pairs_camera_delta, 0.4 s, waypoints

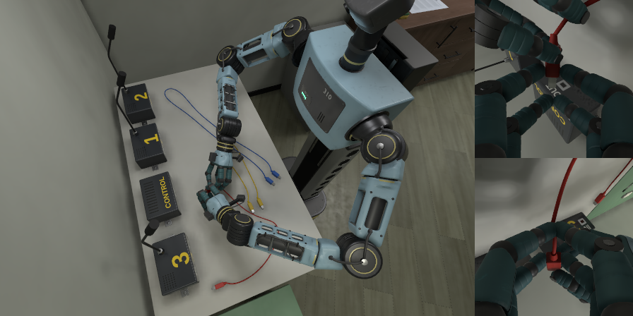R -76 103 864, -22 97 14, 61 24 -75, 0, tips 18 -3 130, 19 6 131, -19 12 130, -19 -13 130. L -113 126 829, -55 -32 77, 18 86 48, 13, tips 19 13 129, 19 -16 131, -19 -8 131, -19 7 130. Base. Camera 903, 3 -47 -88

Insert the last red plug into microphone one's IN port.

R: position x=-12 y=-4 z=+9 rotation rx=+8.0 ry=+0.6 rz=+5.1 thumb thumb_x=+0 thumb_y=+39 thumb_z=-37 index index_x=+0 index_y=-49 index_z=-64 middle middle_x=+0 middle_y=-51 middle_z=-59 ring ring_x=+0 ring_y=+50 ring_z=-58 | L: position x=+27 y=+51 z=-45 rotation rx=-7.3 ry=+3.2 rz=-1.5 grip=+18 thumb thumb_x=+0 thumb_y=+10 thumb_z=+1 index index_x=+0 index_y=-8 index_z=+0 middle middle_x=+0 middle_y=-15 middle_z=+0 ring ring_x=+0 ring_y=+16 ring_z=+1 | base forward=+0 left=+0 turn_left=+0.0
